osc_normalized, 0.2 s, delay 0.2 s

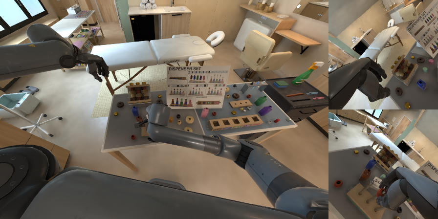R 428 130 1008, 0 0 -100, 89 46 0, 21, tips 16 27 123, 25 65 125, 6 65 125, -14 59 121. L 525 394 1189, 0 0 -100, -100 7 0, 26, tips 16 -25 124, 25 -68 125, 6 -68 125, -15 -69 121. Base. Camera 124 13 1522, 60 10 -79, 17 -99 0

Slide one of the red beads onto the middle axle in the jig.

[0.003, 0.003, -0.169, 0.000, 0.000, 0.000, 0.87, 0.000, 0.000, 0.000, 0.000, 0.000, 0.000, 0.000, 0.000, 0.000, 0.000, 0.000, 0.000, 0.000, 0.000, 0.000, 0.000, 0.000, 0.000, 0.45, 0.000, 0.000, 0.000, 0.000, 0.000, 0.000, 0.000, 0.000, 0.000, 0.000, 0.000, 0.000, 0.000, 0.000, 0.000]
